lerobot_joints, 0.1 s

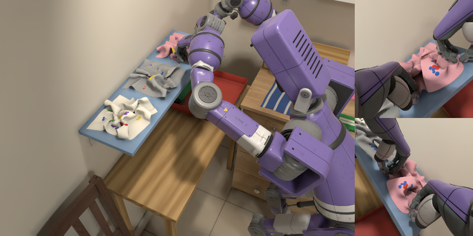R joints 129 49 -61 85 87 -86 6, 594 -226 353, 1 1 -100, 87 49 1, 5, tips 16 42 119, 20 59 123, 4 64 123, -13 65 122. L joints 141 4 -78 71 69 -92 62, 592 -87 353, 1 0 -100, -100 6 -1, 4, tips 17 -43 119, 21 -59 122, 4 -65 123, -12 -65 122. Torso joints 341. Base. Camera 36 838 1168, 38 -56 -73, -85 -53 -4
{"right_j1.pos": 129.2, "right_j2.pos": 49.3, "right_j3.pos": -61.4, "right_j4.pos": 84.8, "right_j5.pos": 87.1, "right_j6.pos": -86.4, "right_j7.pos": 6.3, "right_grip.pos": 5, "right_thumb_x.pos": 16.4, "right_thumb_y.pos": 42.0, "right_thumb_z.pos": 119.4, "right_index_x.pos": 20.4, "right_index_y.pos": 59.5, "right_index_z.pos": 123.0, "right_middle_x.pos": 4.1, "right_middle_y.pos": 64.1, "right_middle_z.pos": 123.3, "right_ring_x.pos": -12.7, "right_ring_y.pos": 65.1, "right_ring_z.pos": 122.0, "left_j1.pos": 140.8, "left_j2.pos": 3.6, "left_j3.pos": -77.6, "left_j4.pos": 71.5, "left_j5.pos": 69.2, "left_j6.pos": -92.0, "left_j7.pos": 62.3, "left_grip.pos": 4, "left_thumb_x.pos": 16.5, "left_thumb_y.pos": -42.6, "left_thumb_z.pos": 119.2, "left_index_x.pos": 20.9, "left_index_y.pos": -58.9, "left_index_z.pos": 122.5, "left_middle_x.pos": 4.0, "left_middle_y.pos": -64.8, "left_middle_z.pos": 123.1, "left_ring_x.pos": -12.4, "left_ring_y.pos": -64.7, "left_ring_z.pos": 121.5, "t1.pos": 341.2, "forward.pos": 0.0, "left.pos": 0.0, "turn_left.pos": 0.0}

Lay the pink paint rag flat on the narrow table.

{"right_j1.pos": 129.2, "right_j2.pos": 48.9, "right_j3.pos": -61.5, "right_j4.pos": 84.3, "right_j5.pos": 87.0, "right_j6.pos": -86.4, "right_j7.pos": 6.2, "right_grip.pos": 0, "right_thumb_x.pos": 17.4, "right_thumb_y.pos": 49.0, "right_thumb_z.pos": 118.4, "right_index_x.pos": 20.4, "right_index_y.pos": 54.5, "right_index_z.pos": 122.0, "right_middle_x.pos": 4.1, "right_middle_y.pos": 60.2, "right_middle_z.pos": 123.3, "right_ring_x.pos": -12.7, "right_ring_y.pos": 61.1, "right_ring_z.pos": 122.0, "left_j1.pos": 140.7, "left_j2.pos": 3.5, "left_j3.pos": -77.7, "left_j4.pos": 70.9, "left_j5.pos": 69.2, "left_j6.pos": -91.8, "left_j7.pos": 61.9, "left_grip.pos": 0, "left_thumb_x.pos": 16.5, "left_thumb_y.pos": -48.6, "left_thumb_z.pos": 118.2, "left_index_x.pos": 20.9, "left_index_y.pos": -54.8, "left_index_z.pos": 122.1, "left_middle_x.pos": 4.0, "left_middle_y.pos": -61.4, "left_middle_z.pos": 123.5, "left_ring_x.pos": -12.4, "left_ring_y.pos": -61.7, "left_ring_z.pos": 121.6, "t1.pos": 341.1, "forward.pos": -0.1, "left.pos": -0.2, "turn_left.pos": 0.0}
